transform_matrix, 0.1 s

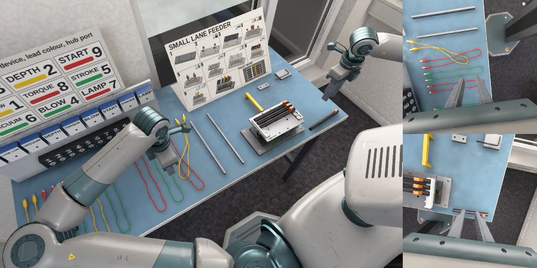R 413 -436 1005, 0 1 -100, 4 -100 -1, 30. L 450 276 1039, 0 0 -100, -100 0 0, 32. Base. Camera 96 315 1775, 47 -23 -85, -50 -87 -4
right matrix: 0.999 0.038 0.005 0.413 0.038 -0.999 0.006 -0.436 0.005 -0.006 -1.000 1.005; gripper: 0.030
left matrix: 0.005 -1.000 0.000 0.450 -1.000 -0.005 -0.002 0.276 0.002 0.000 -1.000 1.039; gripper: 0.032
base: 0.000 0.000 0.000

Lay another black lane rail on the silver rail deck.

right matrix: 0.999 0.049 0.004 0.387 0.049 -0.999 -0.002 -0.493 0.004 0.003 -1.000 0.969
left matrix: 0.005 -1.000 0.000 0.450 -1.000 -0.005 -0.001 0.276 0.001 0.000 -1.000 1.039
